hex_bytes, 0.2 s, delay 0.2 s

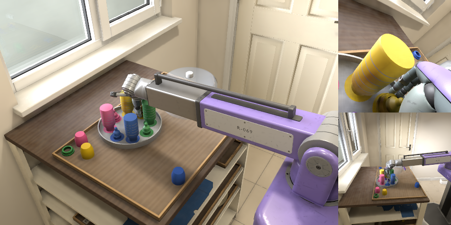R -139 811 1085, 4 100 2, 11 -3 99, 36, tips 15 17 122, 21 68 123, 4 68 123, -12 62 119, -28 63 108. Base. Camera 856, -2 61 79, 100 3 0

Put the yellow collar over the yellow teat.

8008008008008008009C08007D880180182780D80081A800800800800800800800800800800
